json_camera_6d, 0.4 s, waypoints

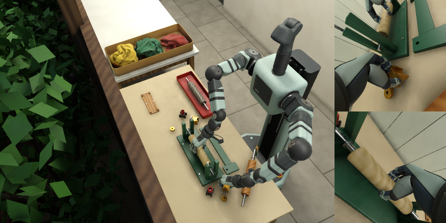R 185 220 1602, 9 61 79, -92 36 -18, 43, tips 13 11 105, 18 67 106, 4 67 106, -11 67 102. L 319 395 1498, 6 62 78, 88 33 -33, 27, tips 12 -14 105, 17 -54 106, 4 -54 106, -11 -53 102. Base. Camera 1487, -9 -62 -78
{"right": {"position": [0.185, 0.220, 1.602], "rotation": [0.391, 0.704, -0.593, -0.916, 0.358, -0.178], "gripper": 0.043, "thumb": [0.013, 0.011, 0.105], "index": [0.018, 0.067, 0.106], "middle": [0.004, 0.067, 0.106], "ring": [-0.011, 0.067, 0.102]}, "left": {"position": [0.319, 0.395, 1.498], "rotation": [0.468, -0.709, 0.528, 0.882, 0.334, -0.333], "gripper": 0.027, "thumb": [0.012, -0.014, 0.105], "index": [0.017, -0.054, 0.106], "middle": [0.004, -0.054, 0.106], "ring": [-0.011, -0.053, 0.102]}, "base": [0.000, 0.000, 0.000]}

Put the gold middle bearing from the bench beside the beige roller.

{"right": {"position": [0.173, 0.074, 1.573], "rotation": [0.609, 0.576, -0.545, -0.787, 0.525, -0.324], "gripper": 0.055, "thumb": [0.013, 0.005, 0.105], "index": [0.018, 0.074, 0.106], "middle": [0.004, 0.073, 0.106], "ring": [-0.011, 0.073, 0.102]}, "left": {"position": [0.319, 0.394, 1.497], "rotation": [0.468, -0.707, 0.530, 0.882, 0.333, -0.334], "gripper": 0.012, "thumb": [0.012, -0.045, 0.095], "index": [0.018, -0.040, 0.101], "middle": [0.004, -0.043, 0.101], "ring": [-0.010, -0.048, 0.101]}, "base": [0.000, 0.000, 0.000]}
